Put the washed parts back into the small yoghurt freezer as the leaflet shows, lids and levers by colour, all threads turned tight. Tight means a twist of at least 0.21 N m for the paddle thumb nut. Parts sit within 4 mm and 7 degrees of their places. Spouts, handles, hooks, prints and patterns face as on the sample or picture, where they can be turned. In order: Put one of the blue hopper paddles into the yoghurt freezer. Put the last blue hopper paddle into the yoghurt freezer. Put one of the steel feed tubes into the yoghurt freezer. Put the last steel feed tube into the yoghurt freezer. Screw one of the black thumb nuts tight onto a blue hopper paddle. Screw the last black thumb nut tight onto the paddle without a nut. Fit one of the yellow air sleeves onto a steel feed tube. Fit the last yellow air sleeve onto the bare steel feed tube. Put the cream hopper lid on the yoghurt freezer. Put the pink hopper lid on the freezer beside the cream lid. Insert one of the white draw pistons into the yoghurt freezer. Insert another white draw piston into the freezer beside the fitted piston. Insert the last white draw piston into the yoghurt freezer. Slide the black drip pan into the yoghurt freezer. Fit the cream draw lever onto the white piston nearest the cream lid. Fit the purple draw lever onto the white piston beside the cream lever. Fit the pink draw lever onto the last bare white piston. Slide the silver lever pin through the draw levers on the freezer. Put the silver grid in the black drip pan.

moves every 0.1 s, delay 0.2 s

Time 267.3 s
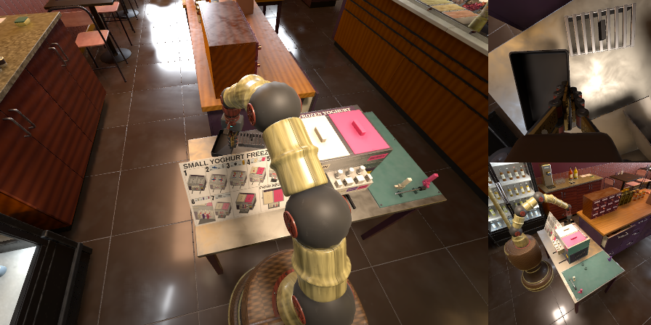C555 R487693420499600501596502472002e518566333

R530450479499521500500
R530450478499520499500
R531451476499520499500
R531452474499520500500
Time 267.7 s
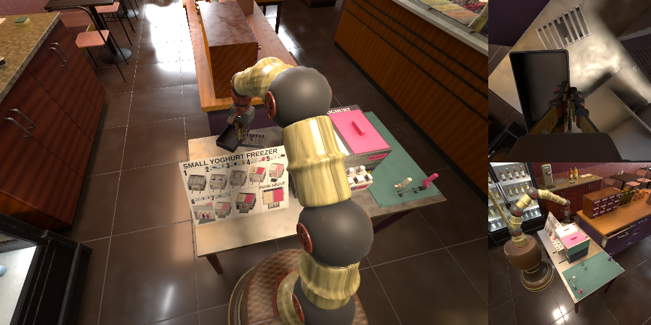C555 R499673413498600501584502446002e526553320

R532454473499520500500
R533455471499519500500
R534458469499518499500
R534461467499517499500
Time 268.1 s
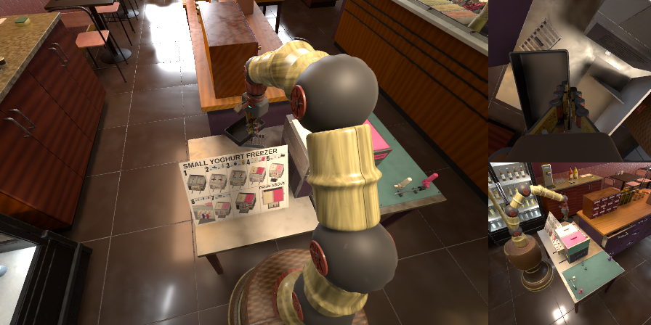C555 R510655403498600501566502425002e533542306

R535465463499516500500
R535469460499515500500
R536473457499514500500
R536477456499513499500
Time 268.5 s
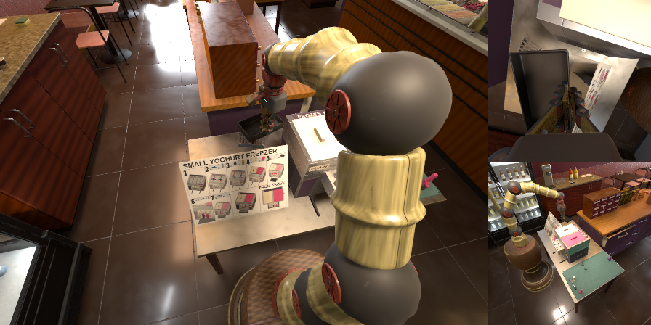C555 R524640389498600501547502412002e539534288

R536482453499511499500
R535487452499509499500
R535492450499507500500
R535496450499506500500
